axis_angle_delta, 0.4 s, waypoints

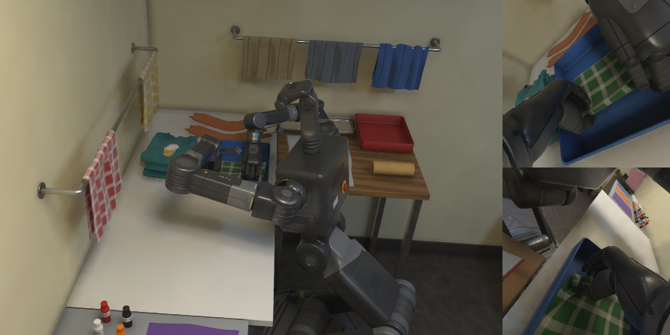R 313 -160 31, 0 0 -100, -37 93 0, 24, tips 16 27 124, 21 67 125, 4 66 125, -12 66 121, -27 68 110. L 457 -102 31, 0 1 -100, -37 93 0, 23, tips 15 -28 124, 21 -67 125, 4 -66 125, -12 -65 122, -28 -67 109. Base. Camera -366 1486 1246, 33 -77 -55, -91 -42 4

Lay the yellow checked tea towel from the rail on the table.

right position: 1.1 -2.8 13.9; rotation: 0.02 0.02 1.00 8.4; gripper: 2.3; thumb: -0.1 0.2 0.0; index: 0.0 -0.2 0.1; middle: 0.0 0.0 0.0; ring: 0.0 0.0 0.0; little: 0.0 0.1 0.0
left position: 1.5 -1.3 13.9; rotation: 0.01 0.01 1.00 13.6; gripper: 2.3; thumb: 0.0 0.1 0.0; index: 0.0 0.1 0.0; middle: 0.0 0.0 0.0; ring: 0.0 0.0 0.0; little: 0.0 -0.1 0.0
base: 0.0 0.0 0.0
